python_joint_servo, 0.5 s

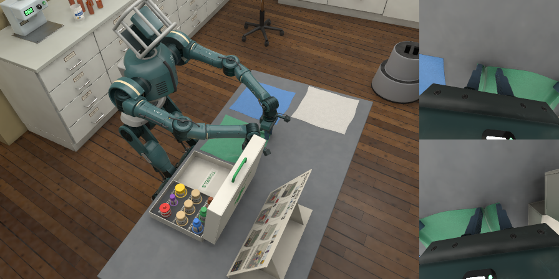R joints 81 6 -89 37 -95 83 34, 617 -100 14, -1 0 -100, -4 -100 0, 31. L joints 85 2 -102 32 -83 79 29, 624 91 14, 0 0 -100, -2 -100 0, 30. Torso joints 332. Base. Camera 1033 -1070 1343, -37 56 -74, 88 48 -8
right.servo_j([1.417, 0.101, -1.561, 0.651, -1.651, 1.452, 0.593])
right.gripper.move(0.031)
left.servo_j([1.479, 0.038, -1.777, 0.563, -1.441, 1.380, 0.503])
left.gripper.move(0.030)
torso.move(0.332)
base.move(0.000, 0.000, 0.000)

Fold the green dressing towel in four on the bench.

right.servo_j([1.411, 0.074, -1.561, 0.618, -1.649, 1.447, 0.588])
right.gripper.move(0.017)
left.servo_j([1.471, 0.010, -1.775, 0.528, -1.440, 1.380, 0.495])
left.gripper.move(0.017)
